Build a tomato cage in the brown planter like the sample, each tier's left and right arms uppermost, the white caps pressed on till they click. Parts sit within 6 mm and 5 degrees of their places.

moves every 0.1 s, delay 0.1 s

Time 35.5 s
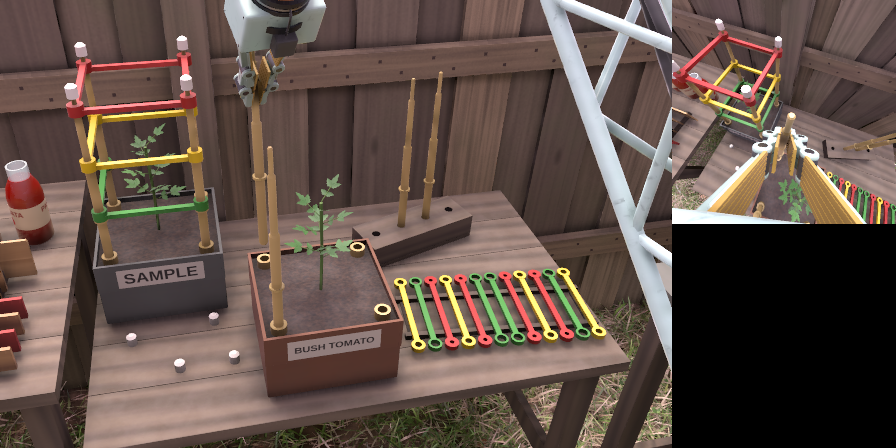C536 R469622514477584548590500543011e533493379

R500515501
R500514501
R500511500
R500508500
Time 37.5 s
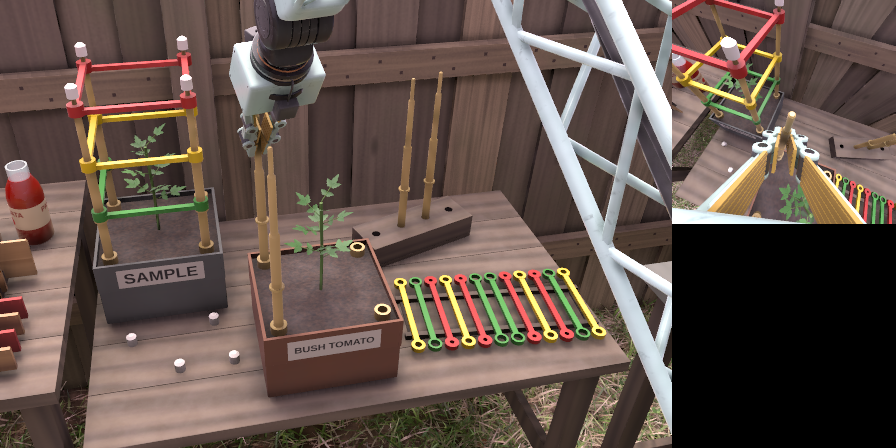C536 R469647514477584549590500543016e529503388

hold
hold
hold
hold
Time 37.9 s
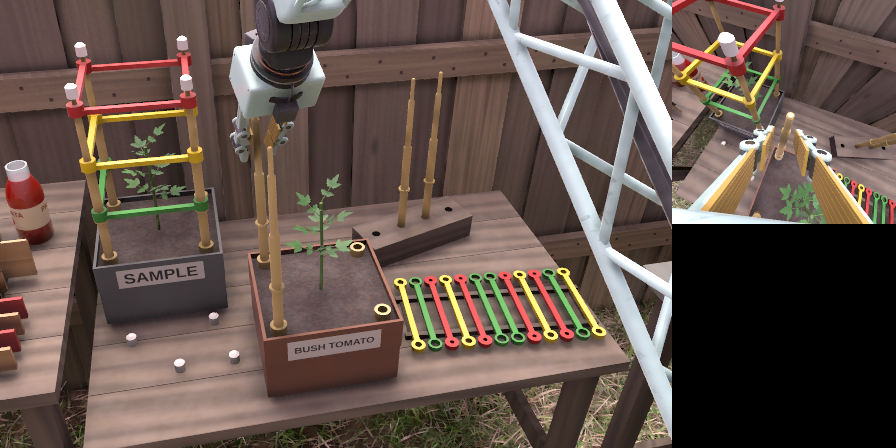C536 R469648514477584549590500543040e529504389

hold
hold
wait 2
R494495511499503500500
R489490524499505500500
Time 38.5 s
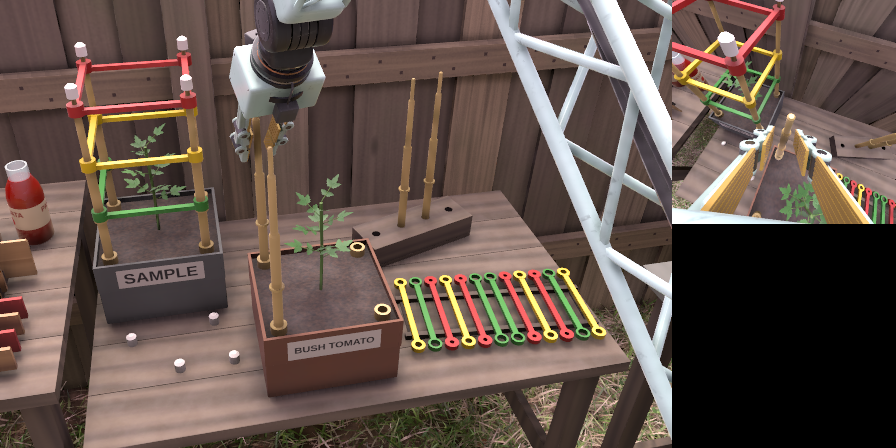C536 R469648514477584549590500543040e529504389

R488487537498508499500
R495485544498509499500
R509485545498508499500
R526487542499507500500
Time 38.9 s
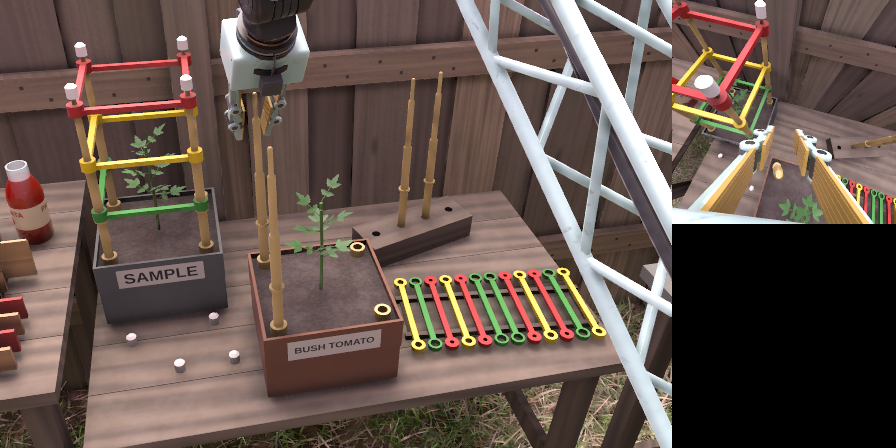C536 R466642528483586547594501534040e526512395

R539489536501505500500
R546491532501504500500
R549492529501504500500
R550493529500504500500
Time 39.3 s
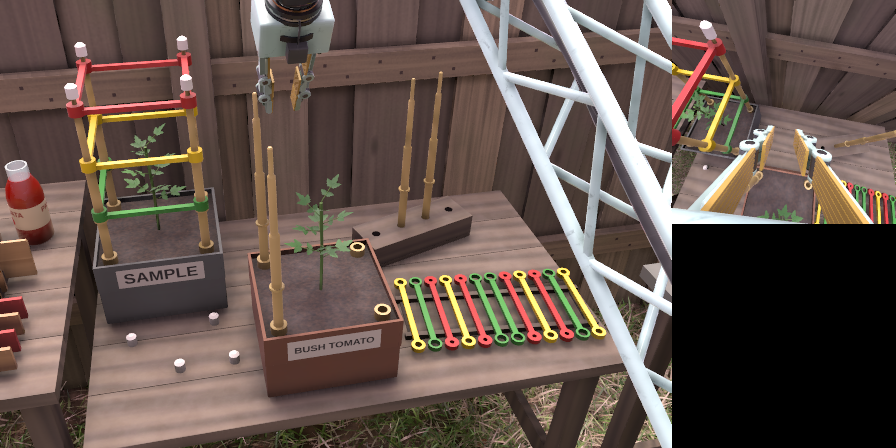C536 R481637543487588546597500526040e532519403

R549492528500503500500
R549493528500503500490
R549492528500504499500
R549492529500504499500
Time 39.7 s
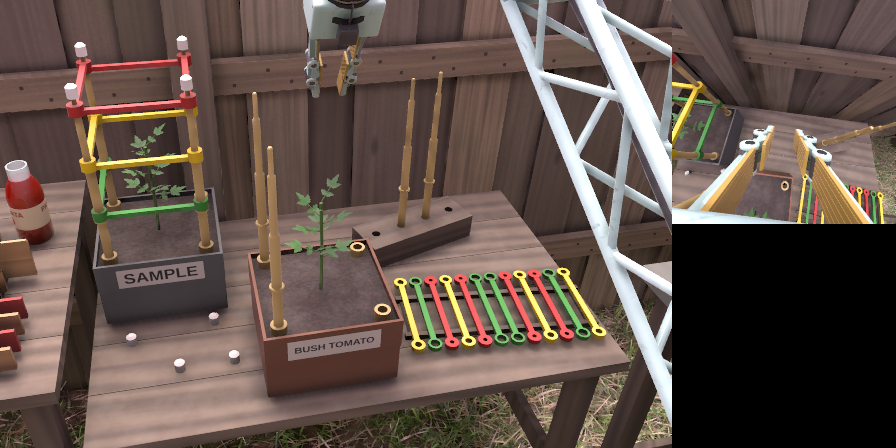C536 R503634554489588546598501521040e544521408

R548494529500504499500
R549494530500504499500
R549493530500504499500
R548495530500504499500
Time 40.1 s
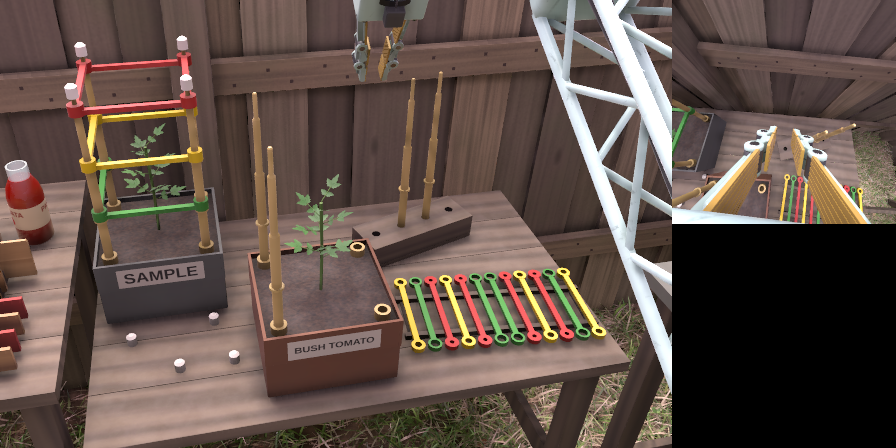C536 R525631566492589544599501516030e554528415

R548497531501504499500
R547499531501503500500
R543501528500503500500
R537502524500503499500
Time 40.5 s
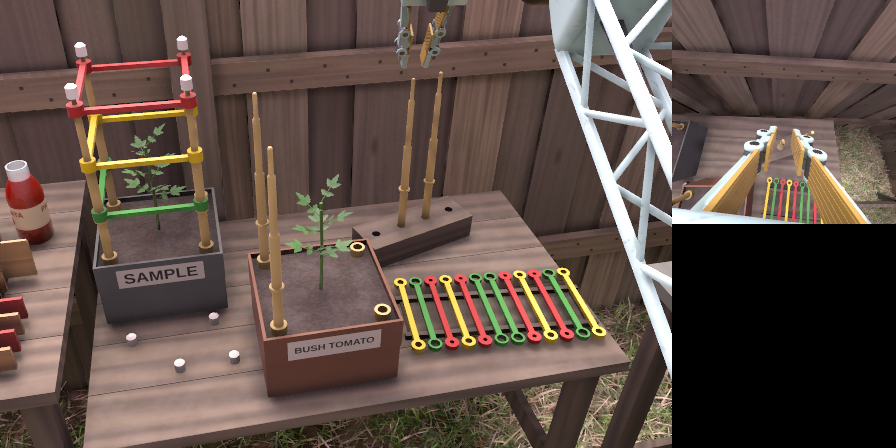C536 R546629577495590544599501511030e564541424

R525503518501502499500
R516503512502502499500
R507501506
hold
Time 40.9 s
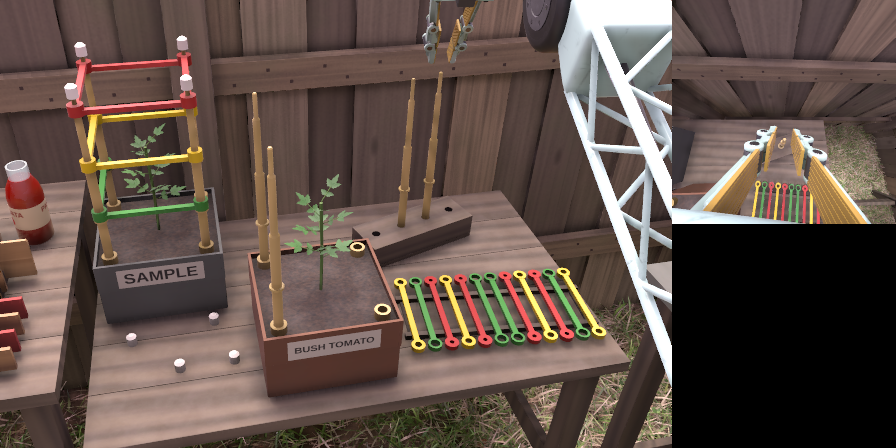C536 R559630584496590543600501508030e570555430

hold
hold
R499511500500500500500
R498524500
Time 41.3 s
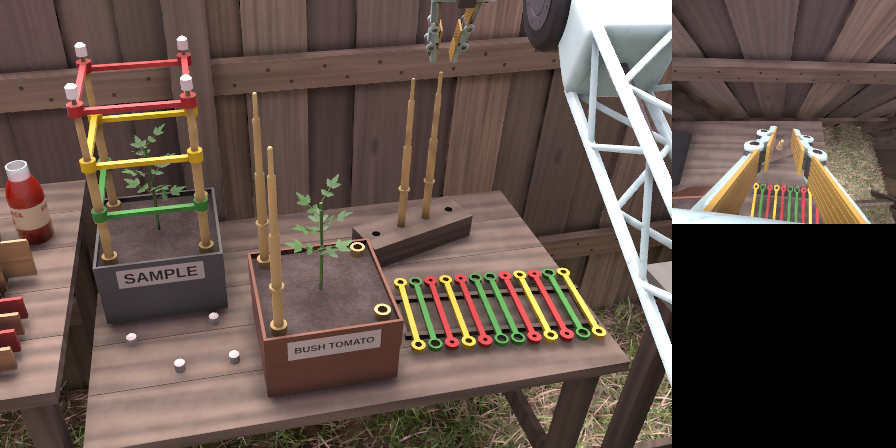C536 R559630585497590544600500507030e570554430

R499538501
R499544500
R500547500
R500547500
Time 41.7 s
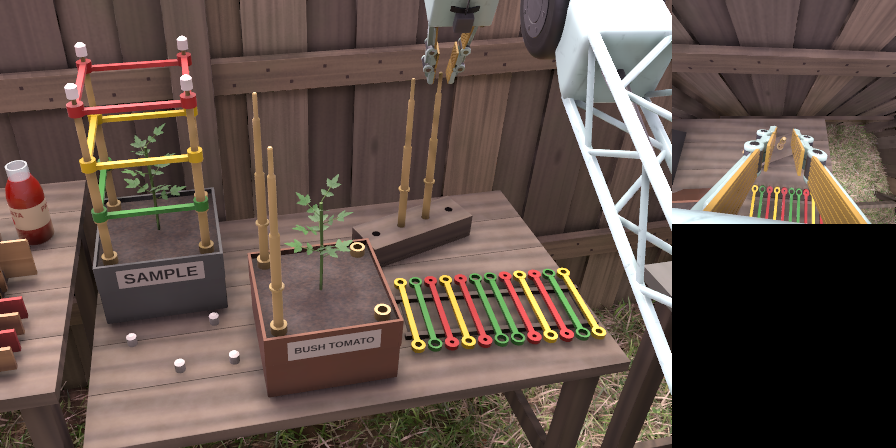C536 R558644585497590543600500507030e570557431

R500542500
R500537499
R500527499
R500517500
